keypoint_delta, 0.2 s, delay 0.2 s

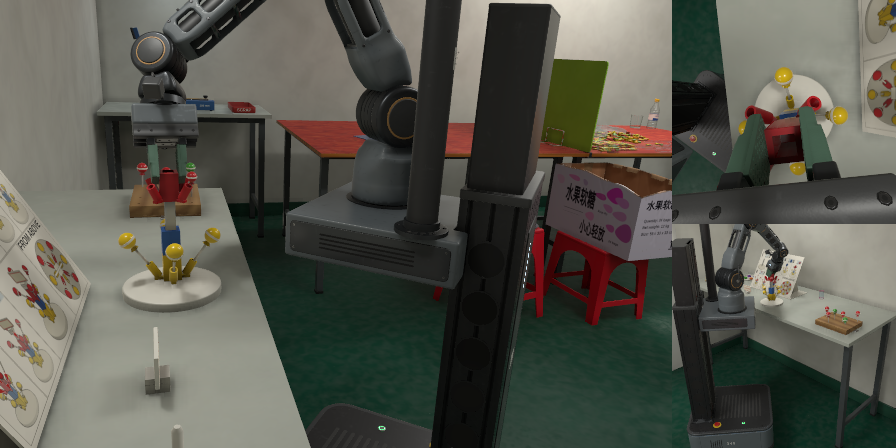R -248 194 842, 18 86 -48, -94 0 -35, 28. Base. Camera 394, 1 30 95, 100 -5 0

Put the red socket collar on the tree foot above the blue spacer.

R500539500495500498505500501
